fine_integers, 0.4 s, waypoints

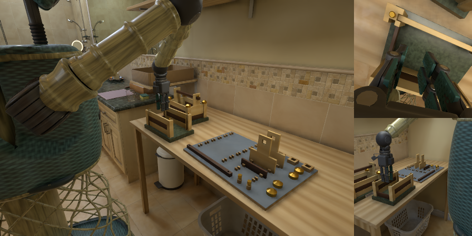R 525 223 134, 1 1 -100, 44 -90 0, 30. Base. Camera 283 -859 491, 27 89 -36, 95 -30 -3
52507,22262,13408,-30575,-7002,-151,3017,0,0,0

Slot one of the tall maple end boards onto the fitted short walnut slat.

58743,9744,17964,-28904,-12095,-41,3017,1,0,-1
